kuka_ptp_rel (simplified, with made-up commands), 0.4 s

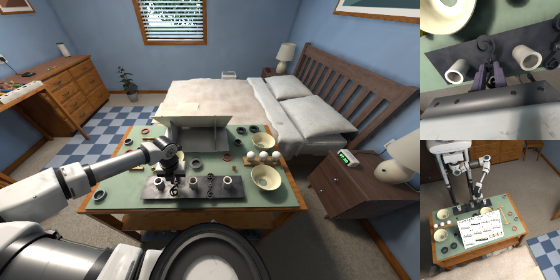R joints -88 104 103 131 88 71 -41, 565 153 86, 0 1 -100, 0 -100 -1, 17. Torso joints 665. Base. Head 0 45. Camera 251 0 659, 71 0 -71, 0 -100 0

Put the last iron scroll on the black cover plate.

PTP_REL {A1 0.39, A2 -0.67, A3 1.31, A4 -0.15, A5 1.35, A6 -0.57, A7 -0.39}
GRIP(0.4)
